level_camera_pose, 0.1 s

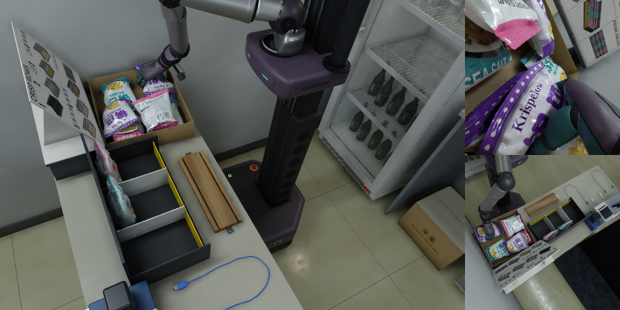R -262 1012 1183, -15 93 33, -90 1 -44, 71, tips 16 -9 124, 21 77 125, 4 77 124, -12 73 122, -27 76 109. Base. Camera 1896, 6 77 63, 100 -8 0
R434753546485593533410501456071t500500500i500500500m500500500r500500500l500500500 B500500500

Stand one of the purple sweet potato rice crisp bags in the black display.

R435747546484593533410500456055t499506502i500498500r500499500l500498500
